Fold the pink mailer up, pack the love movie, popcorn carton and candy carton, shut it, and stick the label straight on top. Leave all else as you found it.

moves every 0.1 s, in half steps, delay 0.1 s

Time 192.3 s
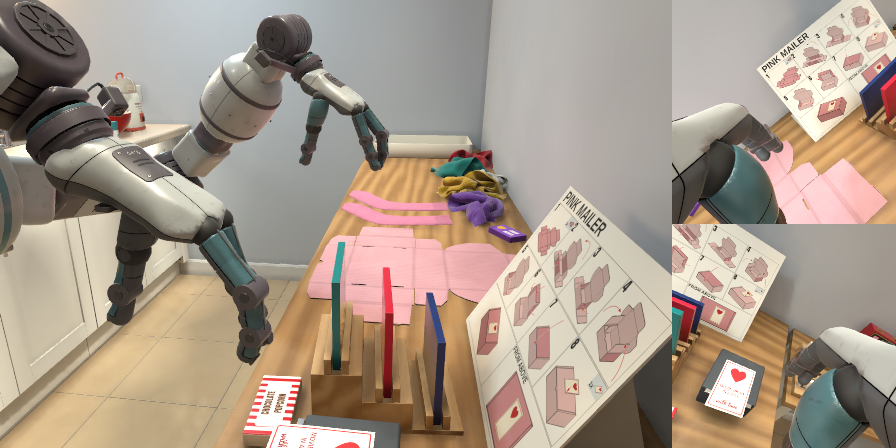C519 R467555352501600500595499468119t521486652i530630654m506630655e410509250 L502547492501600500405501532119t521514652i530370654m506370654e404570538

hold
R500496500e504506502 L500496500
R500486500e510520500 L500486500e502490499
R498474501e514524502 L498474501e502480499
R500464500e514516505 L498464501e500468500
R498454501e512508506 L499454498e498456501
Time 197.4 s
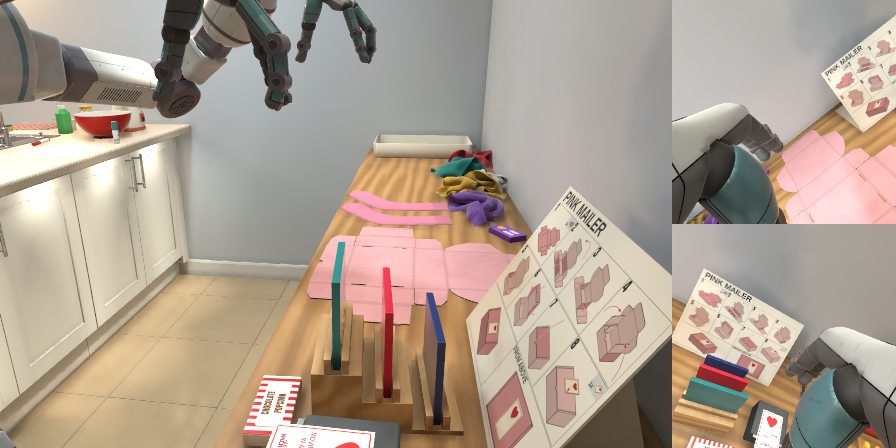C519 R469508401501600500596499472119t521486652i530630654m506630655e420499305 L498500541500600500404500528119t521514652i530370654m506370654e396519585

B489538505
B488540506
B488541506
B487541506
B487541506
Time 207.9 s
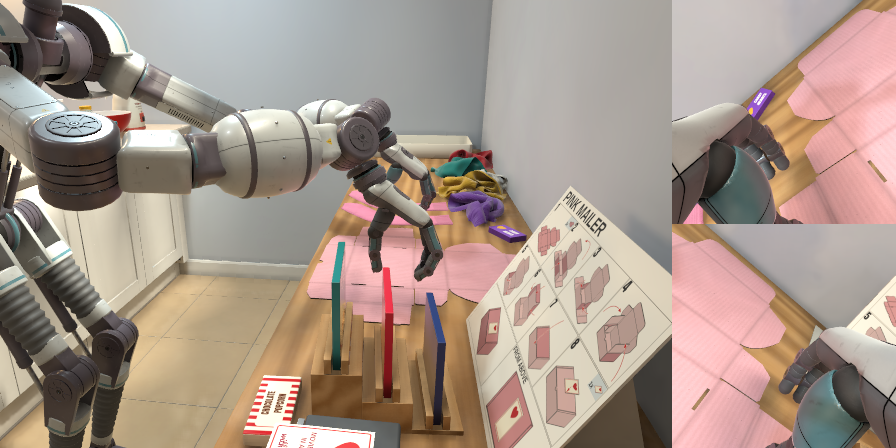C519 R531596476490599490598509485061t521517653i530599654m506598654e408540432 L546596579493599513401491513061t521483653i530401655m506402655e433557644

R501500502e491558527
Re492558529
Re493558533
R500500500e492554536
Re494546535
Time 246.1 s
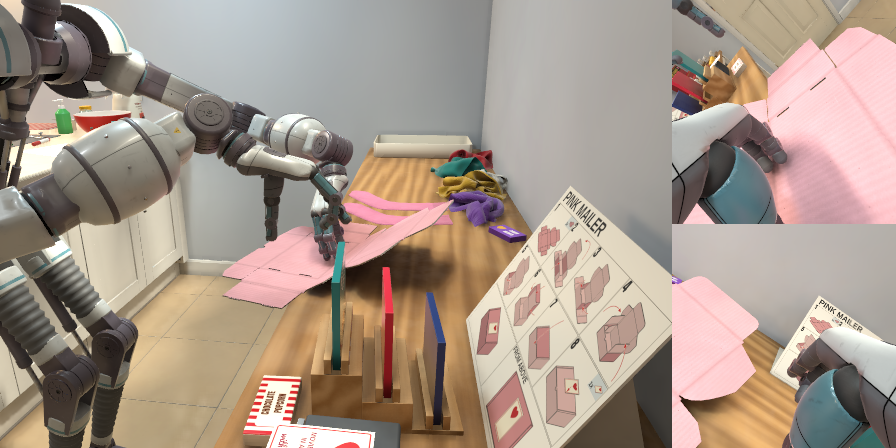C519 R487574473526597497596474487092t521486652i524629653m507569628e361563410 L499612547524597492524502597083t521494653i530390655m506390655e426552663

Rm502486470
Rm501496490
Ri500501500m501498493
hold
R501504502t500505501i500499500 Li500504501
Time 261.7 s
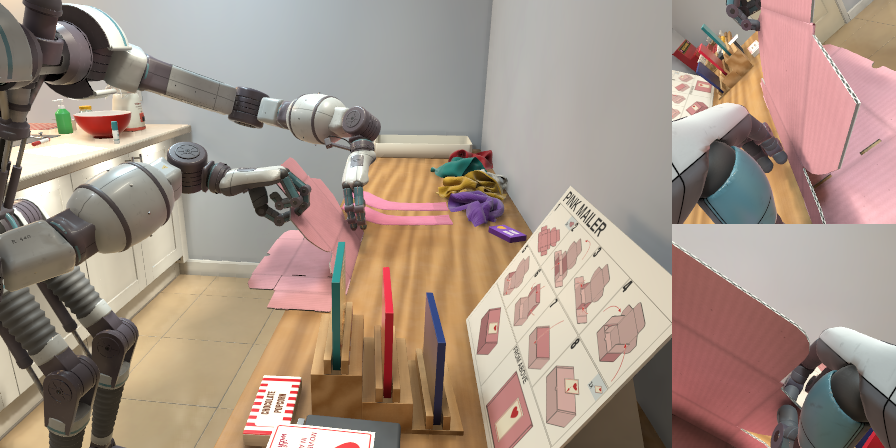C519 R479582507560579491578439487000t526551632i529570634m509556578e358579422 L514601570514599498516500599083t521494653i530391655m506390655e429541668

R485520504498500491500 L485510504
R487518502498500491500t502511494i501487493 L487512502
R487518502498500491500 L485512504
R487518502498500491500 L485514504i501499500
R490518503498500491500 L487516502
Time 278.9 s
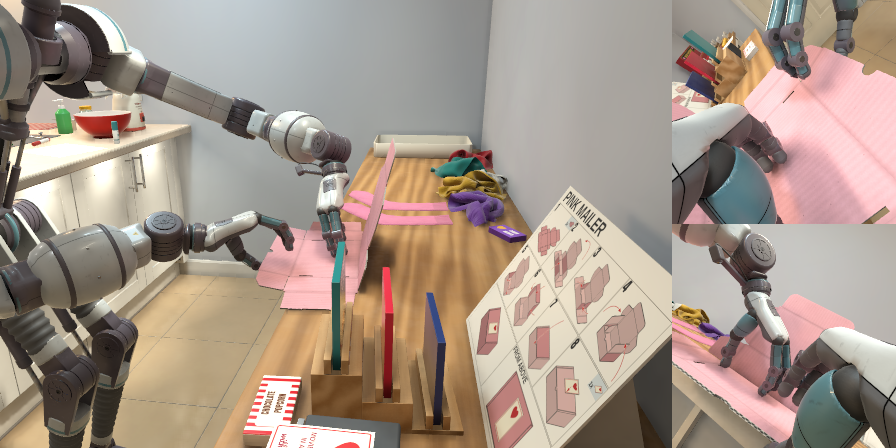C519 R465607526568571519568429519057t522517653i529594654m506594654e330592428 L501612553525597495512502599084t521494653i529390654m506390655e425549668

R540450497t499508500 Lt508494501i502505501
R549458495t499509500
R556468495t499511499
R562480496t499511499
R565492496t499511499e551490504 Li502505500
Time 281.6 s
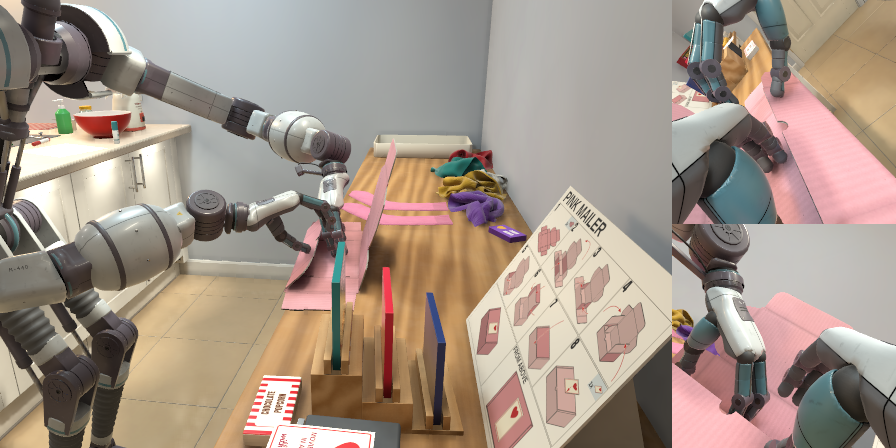C519 R488597524568571519568429519052t521522653i529594654m506594654e351587429 L501612553525597495512503599083t521494653i530390655m506390655e425549668

hold
hold
Rt500496500
hold
Li502506500
hold
Lt508492501
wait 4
Li501507500
hold
hold
hold
Rt500497500
Rt500497501
hold
hold
Li501506501
hold
hold
hold
Rt500497500 Lt507492500
hold
hold
hold
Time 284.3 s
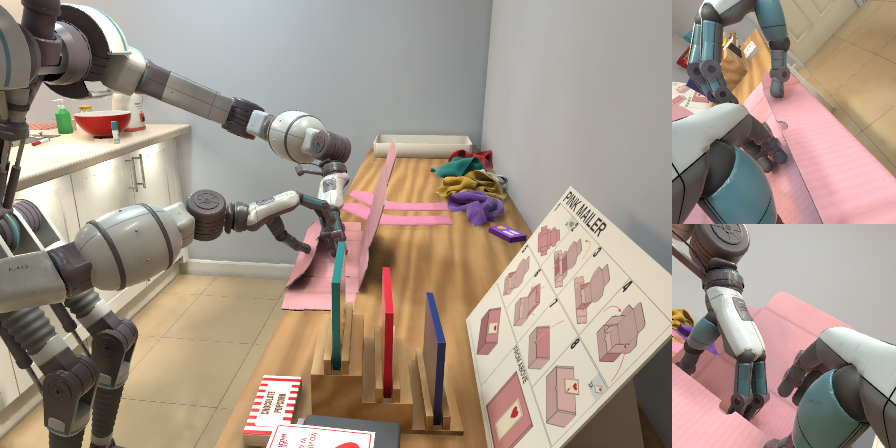C519 R488597524568571519568430519052t521522654i529594654m506594654e351587429 L501612553525597494512503599083t521494653i530390655m506390655e425549668

hold
Lt507492501
hold
Rt500498499 Li502506500
R500508500t500495499i500502500m500502500
R472498503499500508500t499491499i500505500m500505500
R445488507496500518500t499486500i500509500m500508500
R442490503495502526500t500484500i500510500m500510500
R458506497496506531500t500487500i500511500m500511500e523460467
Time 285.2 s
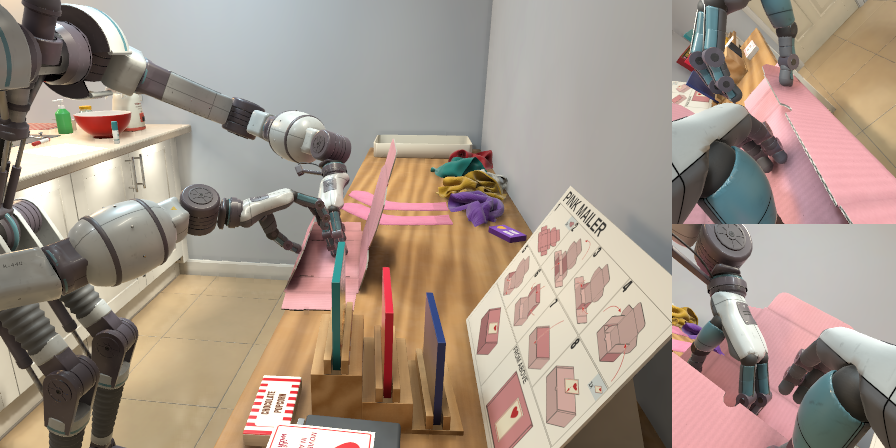C519 R480596525562576518573435520070t521511653i529601654m506601654e351583423 L501612553525597495511503599083t521494653i530391654m506390655e425549668

R483512480501514532500t501493500i500511500m500511500
R500510467506522531500t501495500i500511500m500511500
R507508460510526530500
R510506457509526528500
R511508454509526528500 Lt506491501i501506501
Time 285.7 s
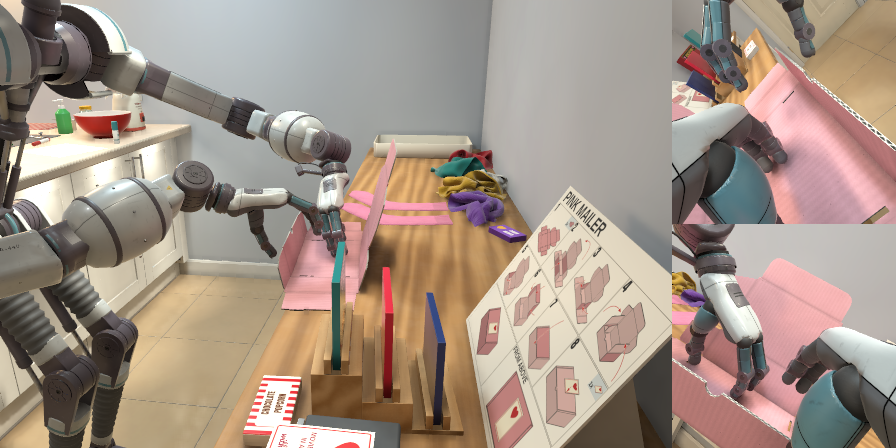C519 R476598518543589514590456504097t522499653i530617654m506616654e356579421 L501612553525597495511503599083t521494653i530391654m506390655e425549668

R512510456509528528500e524492502
R509512453509528528500
R509514448508526527500 Li501506500
R506528438506520521500
R504538436502512513500
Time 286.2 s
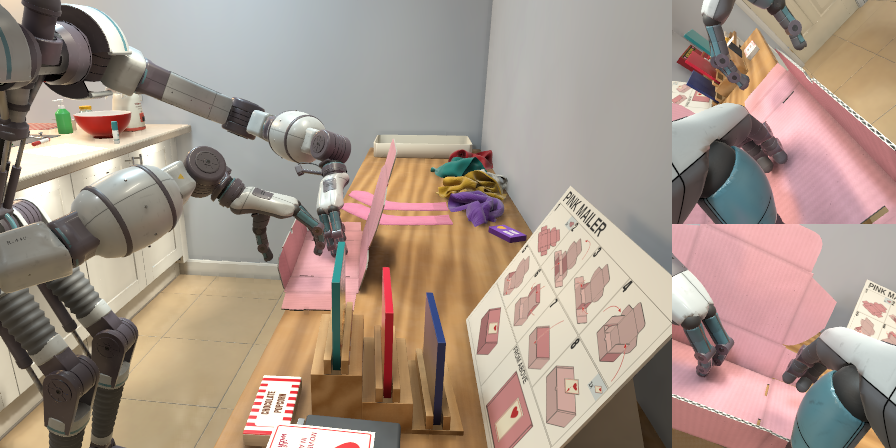C519 R477600505524596514596479480098t522499653i530617654m506617654e359577421 L501612553525597495511503599083t521493653i530390655m506390655e425549668

R502530456
R503512480
hold
hold
R504504502
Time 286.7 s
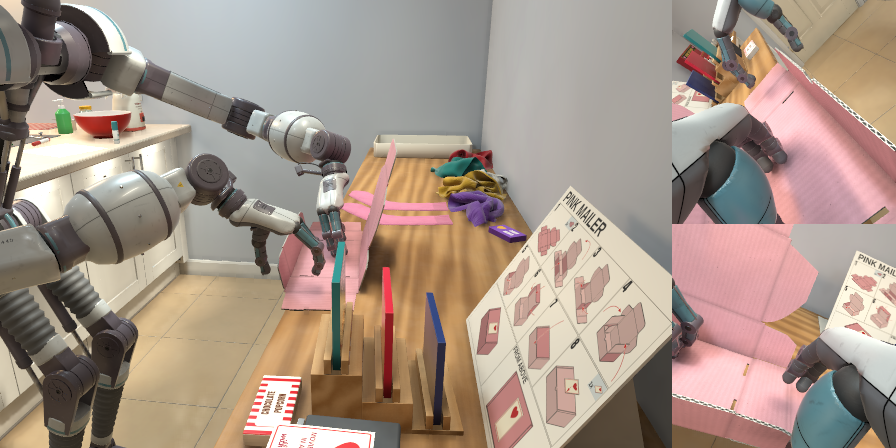C519 R476604498521597513596483477098t522499653i530617654m506617654e356576418 L501612553525597495511502599083t521494653i530391654m506390655e425549668

Lt506492500
hold
hold
R503504500
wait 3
R536504491501508502500e522502513 L498528504t506491501
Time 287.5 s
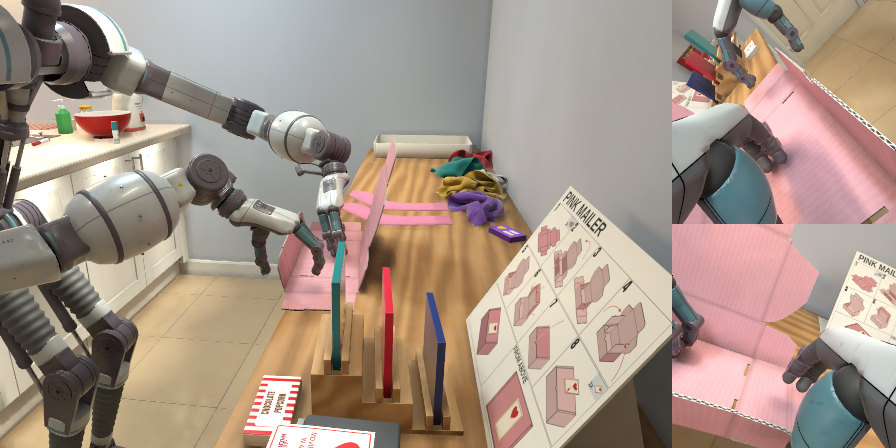C519 R476605498521597513596483477098t522499653i530617654m506617654e356576418 L501612553525597495511503599083t521494653i530391654m506390655e425549668

R565504483501518502500e543508527 L498524504
R578502484500528500500 L498524504
R567504492500534500500
R552502506502538499500t500501501
R539504518505540496500
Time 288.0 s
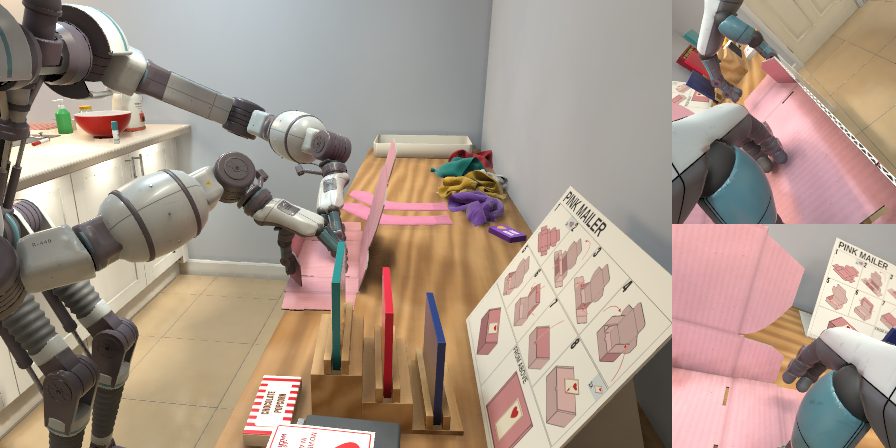C519 R492605495523597510588484454100t521497653i530617654m506617654e368581430 L501612553525597495512503599082t521493653i530391655m506390655e425549668

R526504531510538493500t500503501e531536567 Li501505501
R515504536511534492500t501503501
R508504534510524490500t502503501
R504506522508512494500
R504508485501494502500t503500500 Lt506493500
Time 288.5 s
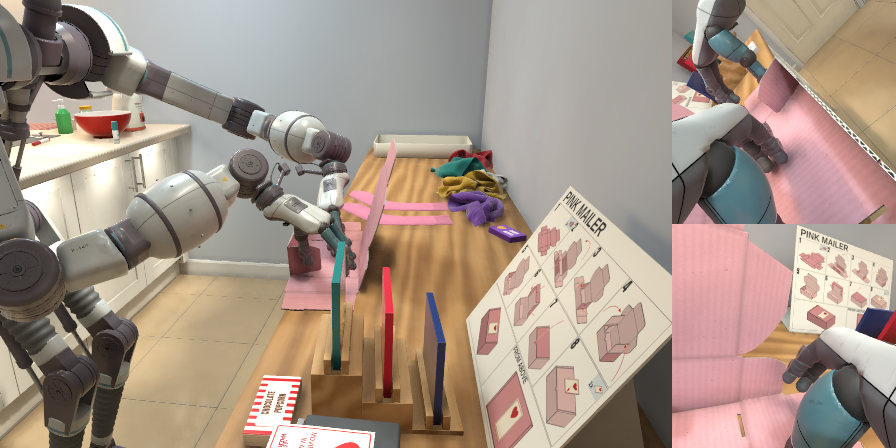C519 R495605503532594512573484434096t520501654i530617654m506617654e372588443 L501612553525597494512503599082t521493653i530391655m506390655e425549668

R505508451496480511500
R505510441495470514500e485456431
R504512449500464513500t500498499 Li500505500
R509512458501462512500 Li500504500
R518508464503462510500t499499499
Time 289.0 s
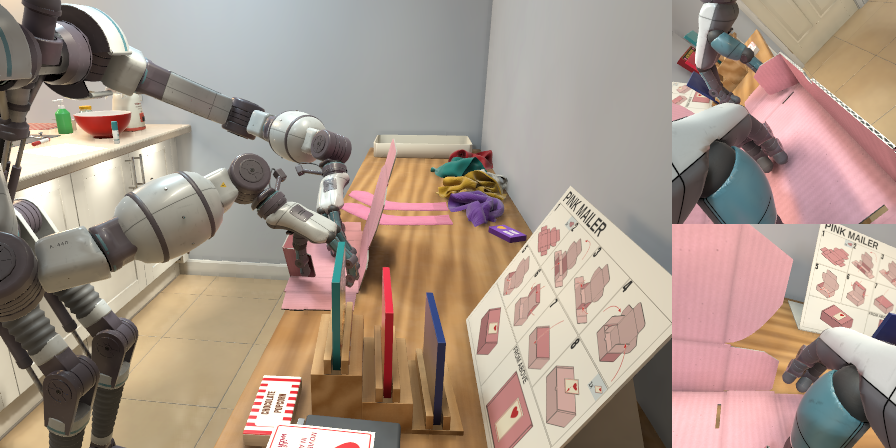C519 R496607492519597516589490455097t522500653i530617654m506617654e369579429 L501612553525597494512503599082t521493653i530391655m506390655e425549668

R533506470502462506500t499500500 Lt506493501
R543504475502460503500 Li501504500
R546504485503460500500
R544502495502462499500
R533504510502462499500
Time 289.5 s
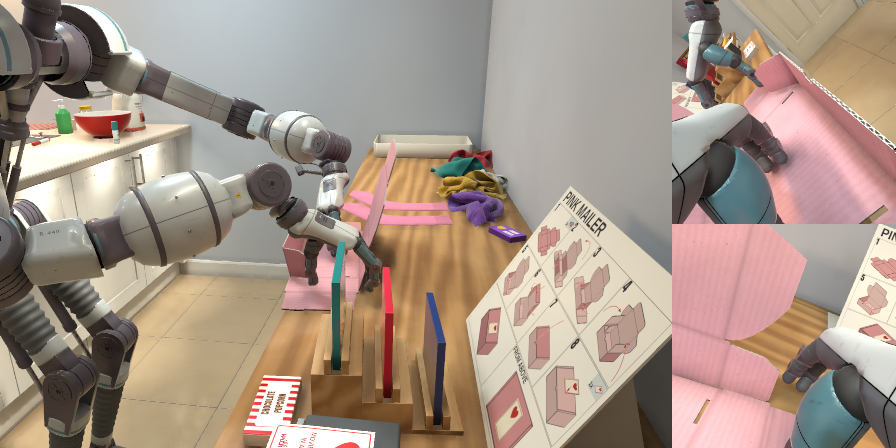C519 R505607487509597521599494488097t522499653i530617654m506617654e373570423 L501612553525597494512503599082t521493653i530391655m506390655e425549668

R520500523502462499500e525472493 Li501503500
R495502526502464499500 Lt506494501
R470500523503466500500
R445498524505476506500 Lt506494500
R437494526507490510500
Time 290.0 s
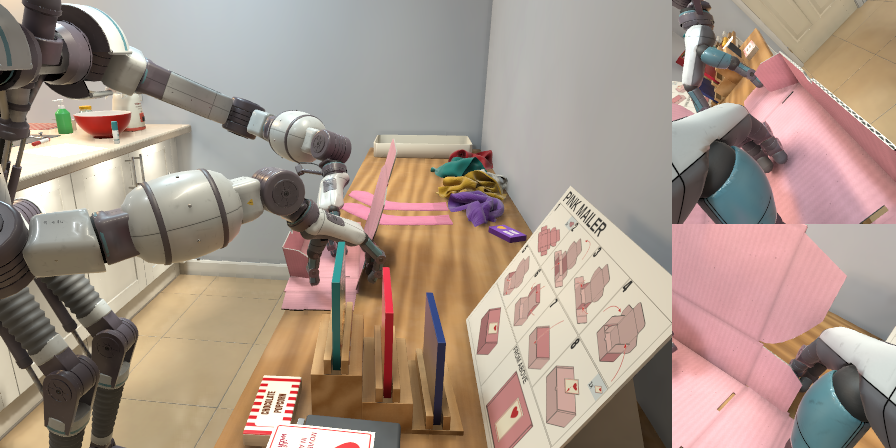C519 R501607493501597524598494517097t522500653i529618654m506617654e374565419 L501612553525597495512502599082t521493653i530391654m506390655e425549668

R450496540511508512500 Lt506494500
R473498553513522510500i501499500
R490498560513530508500i501498501 Li500502500
R500500560512532503500i502499501
R505504559511522502500e507532532
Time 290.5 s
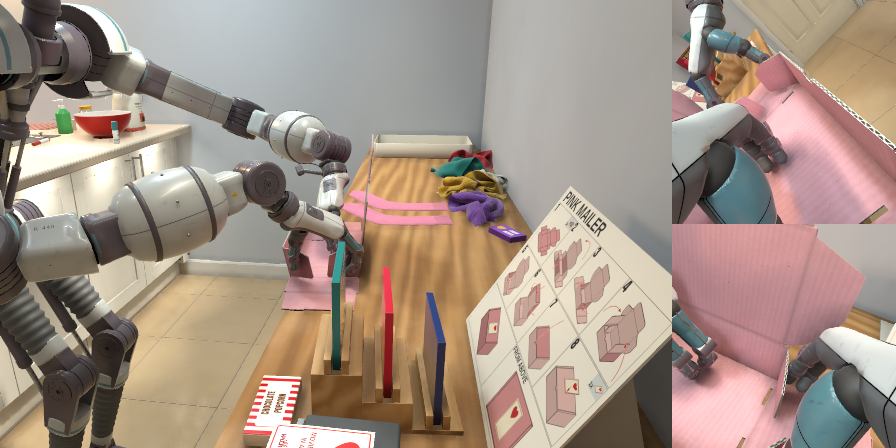C519 R493605505501594534600500499097t521500653i529616655m506617654e371571423 L501612553525597495512502599082t521493653i530391654m506390655e425549668

R506506558513510500500 Lt506495501
R506504548513504500500t501499500
R507504542510502500500
R507504535507500500500t504499500 Li501502501
R505504529507500500500i501501499
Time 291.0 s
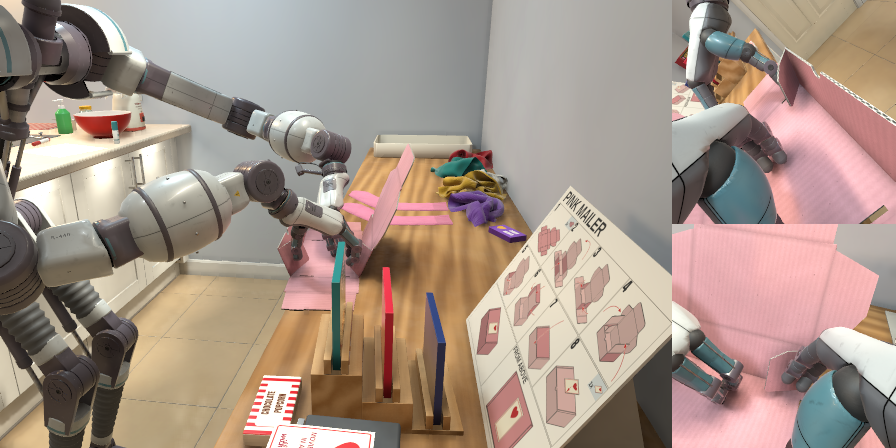C519 R494605517502591542600500494097t520499653i530616655m506617654e373576429 L501612553525597495512502599082t521493653i530391654m506390655e425549668

R503504518t503499500i500501499
hold
hold
Ri500501500 Lt506496500
R504504499
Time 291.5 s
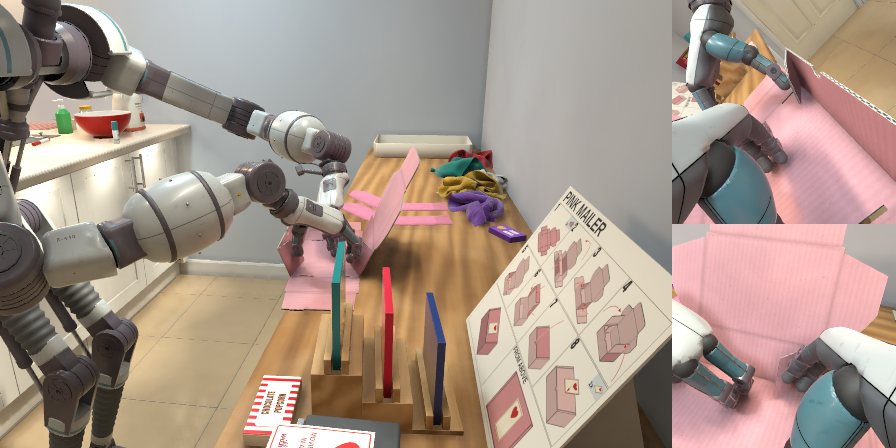C519 R494605519503590544600500494097t523499653i531616654m506617654e373577430 L501612553525597494512503599082t521493653i530391655m506390655e425549668

Rt500499500
Ri499501500 Li501501500
Rt499499500
Lt506496501
Ri500501500
Rt499500500
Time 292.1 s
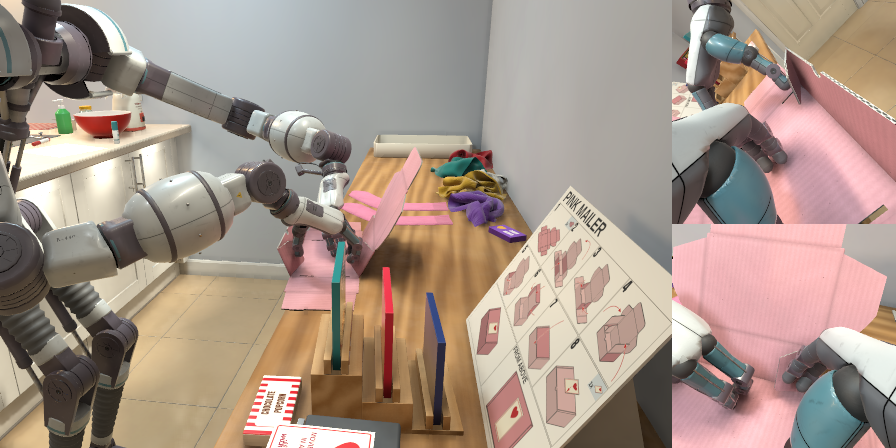C519 R494605519503590544600500494098t522499653i530617655m506617654e373577430 L501612553525597494512503599082t521493653i530391655m506390655e425549668

Rt498500500
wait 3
Rt500499500 Lt506497501
hold
Li501500500
Lt506497500
hold
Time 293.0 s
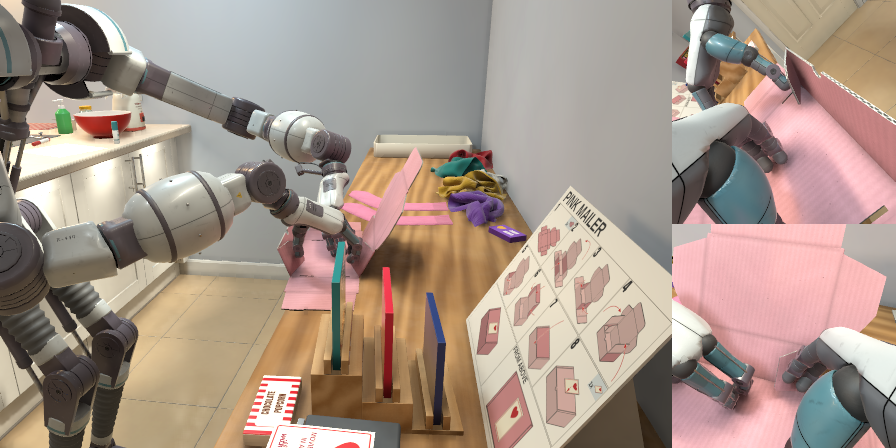C519 R494605519503590544600500494097t521499653i530617655m506617654e373577430 L501612553525597495512503599082t521493653i530391654m506390655e425549668

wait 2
Rt500498500
hold
Lt506498501
Ri500500501
Ri500499500
hold
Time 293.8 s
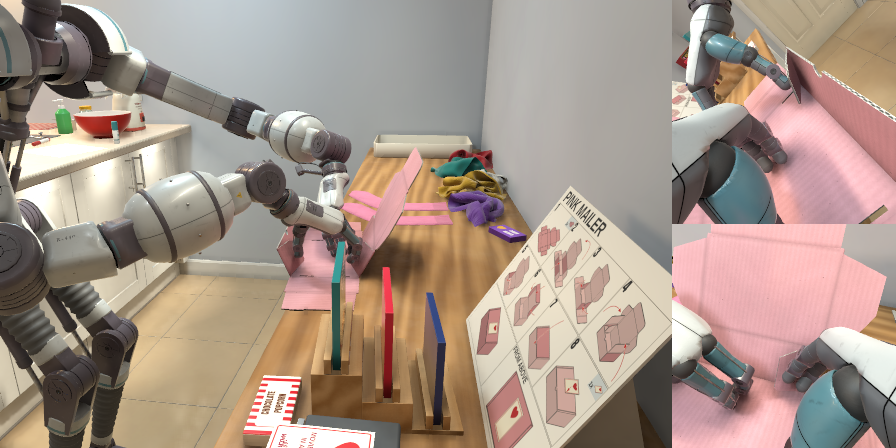C519 R494605519503590544600500494098t521498654i530617655m506617654e373577430 L501612553525597495512502599082t521493653i530391654m506390655e425549668

Rt501504500i500497500m500498500 Lt506498500
Rt501510501i500495501m500496500 Li501499500
Rt501510501i500494501
Rt500505500i500498500m500499500
Rt500499499i500502499m500501500
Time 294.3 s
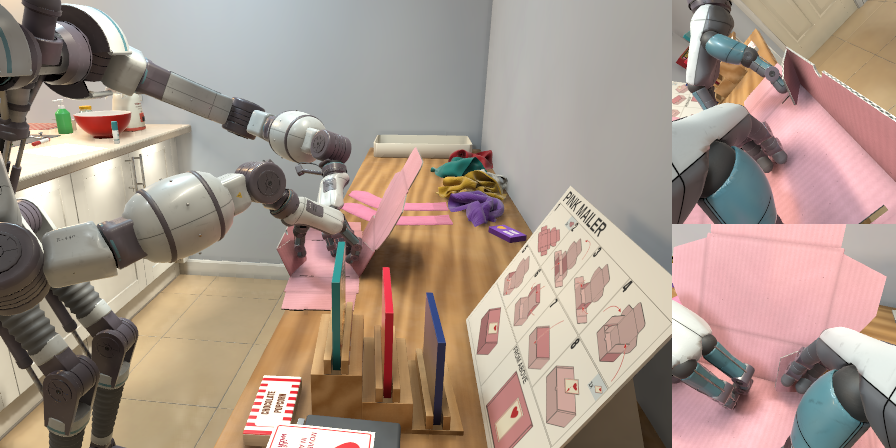C519 R494605519503590544600500494084t522508654i530610656m506613654e373577430 L501612553525597495512503599082t521493653i530391654m506390655e425549668

Rt500496499m500502500
Rt500495500i500504500
Rt500495500 Li501499501
Rt500496500i500503500m500501500
Rt500497500
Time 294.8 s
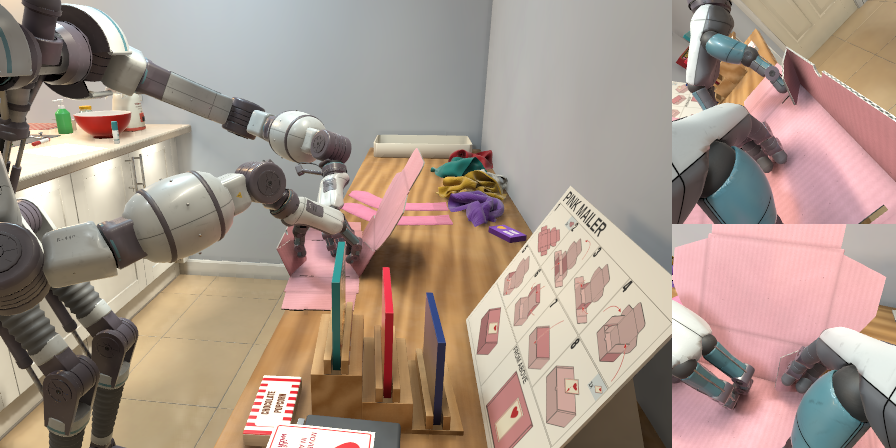C519 R494605519503590544600500494090t521504654i530614655m506615654e373577430 L501612553525597494512503599082t521493653i530391655m506390655e425549668

hold
Rt500497500 Lt506498501i501499500
Rm500501500
R502502489497500500500
R499502468493500500500
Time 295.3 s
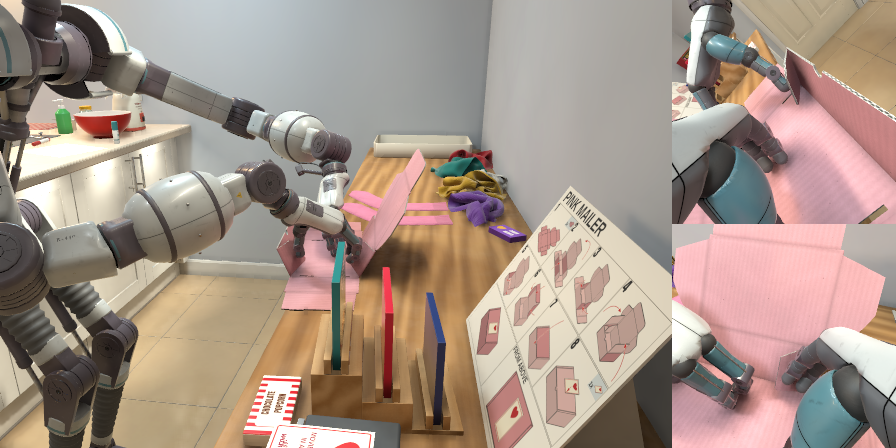C519 R494605519503590544600500494094t521501654i530615655m506616654e373577430 L501612553525597494512503599082t521493653i530391655m506390655e425549668

R498502454491500502500t500501500
R497502457491500502500t500502500i500499500m500499500 Li501498499
R499504466t500502500 L497512502
R499504473496500501500 L494488505
R501494479493496500500t500499500i500501500 L489456506
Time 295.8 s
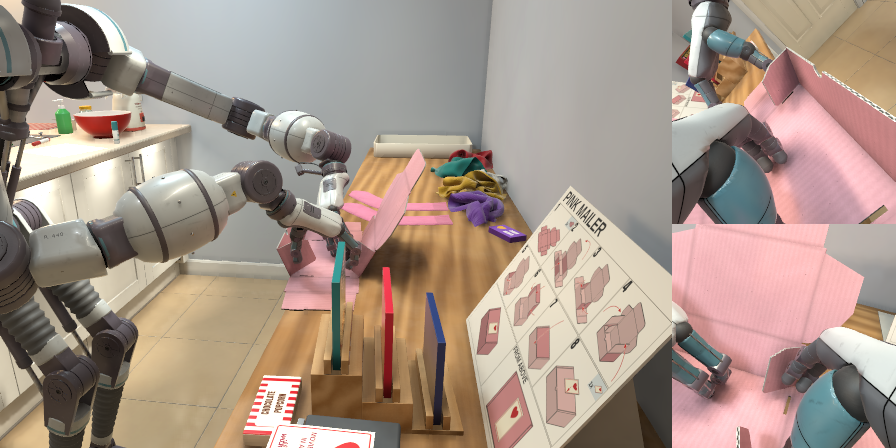C519 R493606509502592538600500494092t522503654i530614655m506616654e371574425 L501612553524597495512502599082t522493654i530390654m506390655e425549668

R499472486490490497500t500496499i500503499m500501500e511470482 L486422508t501500500i500501500
R498452491486482495500 L478406511t496502500
R498436497484474492500 L476404515498498501500t495502500i499501501e497456532
R501434504483468490500 L477418520497488502500e489460538
R503442508483466490500 L482440526494478505500t498501499e480472543
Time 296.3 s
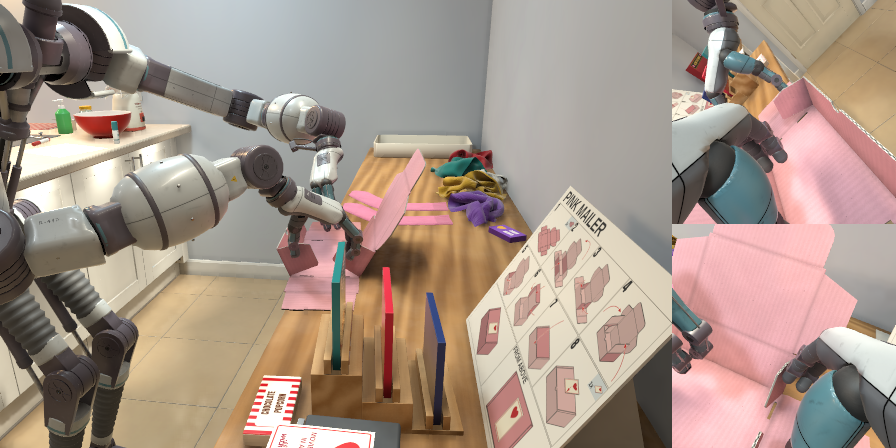C519 R493595506502596528600495508097t521499653i530617654m506616654e375565420 L496591556524597494510504599083t522493654i530390655m506390655e423539676

R502464509488474494500 L484468525494478505500e476486538
R499484506493486498500
L498496501498496501500
hold
hold
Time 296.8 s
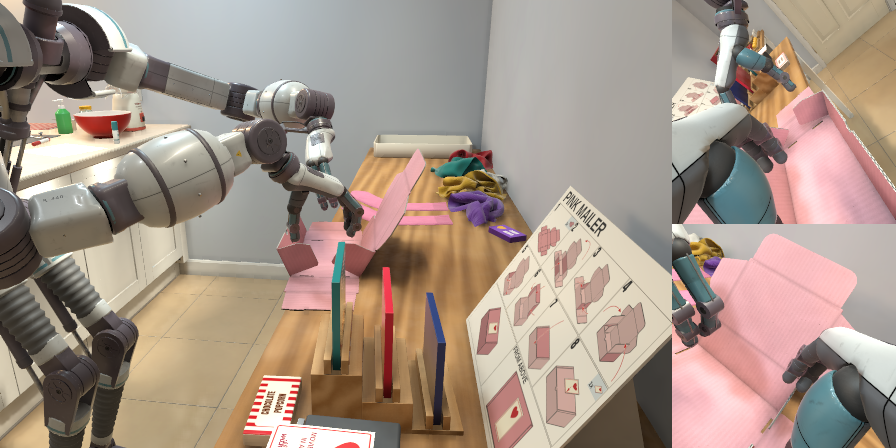C519 R493588507502598521597493524098t521499653i530617654m506617654e378561419 L494585559523597493498507600084t521494653i530390655m506390655e420538681

hold
L500502503
R497498502
L501502502
L501502502
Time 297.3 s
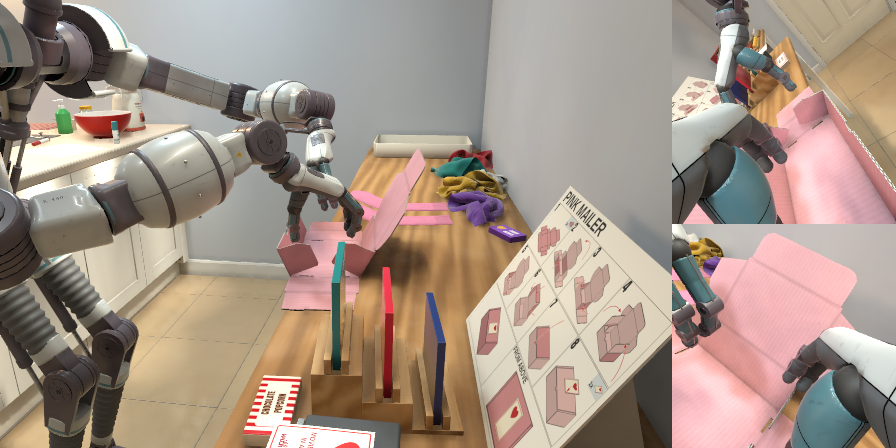C519 R493588507502598521597493524098t521499653i530617654m506617654e378561419 L494585560523597493498507600084t521494653i530390655m506390655e420538681

hold
hold
R500492507496486495500t500502500i500497500m500499500 L494496512497486502500t500501500i500499499m500499499
R502484516491472492500t500506500i500493500m500496500 L490494523492472503500t500504500i500496499m500495499
R503482520490464490500t500509500i500491500m500492500 L486492531491466504500t500507500i500493500m500493500
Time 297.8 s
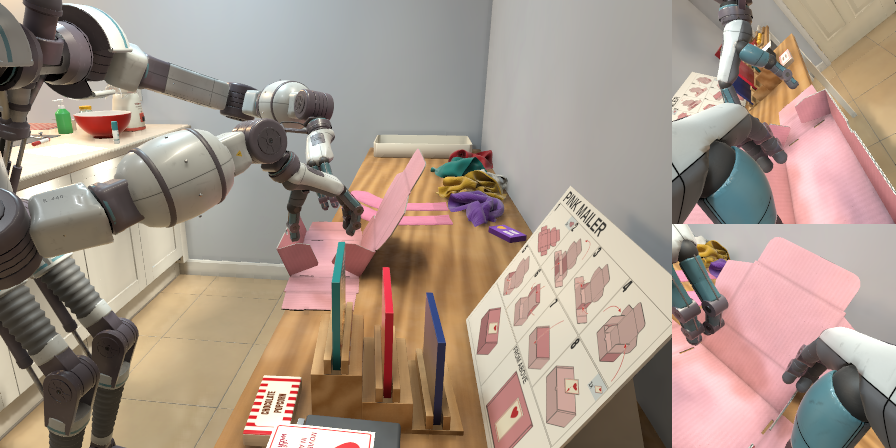C519 R493586508503598518594491533093t521501653i530614654m506615654e380559418 L493584562522597493489509599086t521495653i530389654m506389654e418537684

R502488526488464491500t500506500i500493500m500490500 L487496532491466504500
R504494525490464490500t500506500i500493500m500495500 L489498531491466504500
R505498524491464492500t500506500m500495500 L489502528491466504500
R504502522491464492500t500504500m500499500 L489500528491468504500
R504500525491464492500t500511500i500492500m500495500 L488500527492468503500
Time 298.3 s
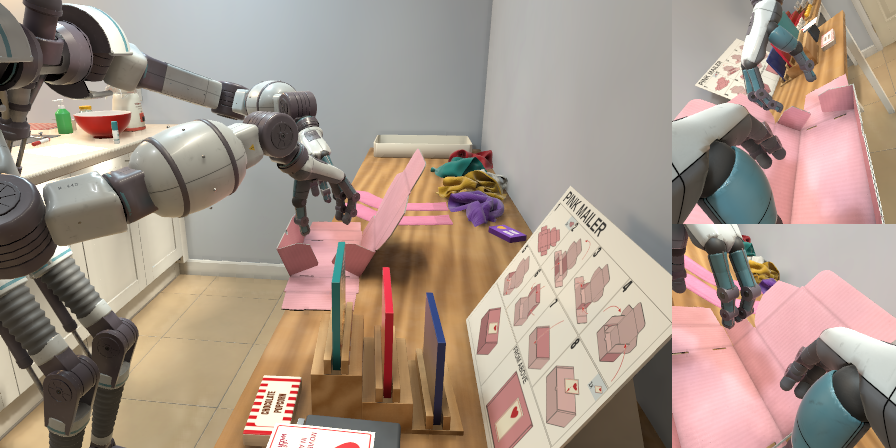C519 R494585514507599511577488562073t522511653i530604654m506605654e385556420 L490583569520598492459516590097t521501653i530383655m506383654e408537693

R504500525493464490500t500501500i500499500m500499500 L490500530492466503500
R503500528493464490500i500502500m500499500 L487500530491466504500e469498526
R504504525491464492500 L487502530491466504500e469498526
R504504525491464492500 L489500528491466504500
R504500525491464492500 L490500530492466503500
